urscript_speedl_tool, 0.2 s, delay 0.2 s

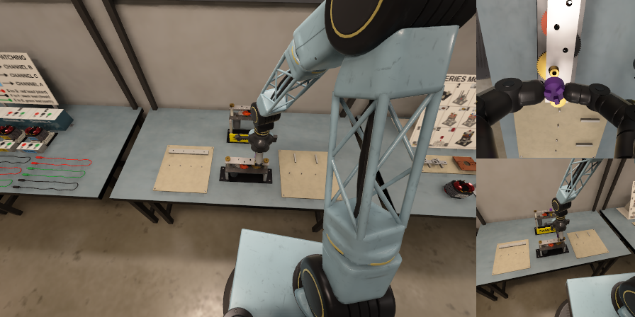R 88 739 522, -2 100 3, 5 -3 100, 17, tips 0 -22 157, 30 94 176, 0 18 159, -30 97 176. Base. Camera 1790, 0 82 57, 100 0 0

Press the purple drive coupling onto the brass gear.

speedl(in_tool([0.000, 0.000, 0.053, 0.00, 0.00, 0.00]), a=5)
rq_move(251)
set_thumb([0.000, 0.000, 0.000])
set_index([0.000, 0.000, 0.000])
set_middle([0.000, 0.000, 0.000])
set_ring([0.000, 0.000, 0.000])
set_base([0.000, 0.000, 0.00])
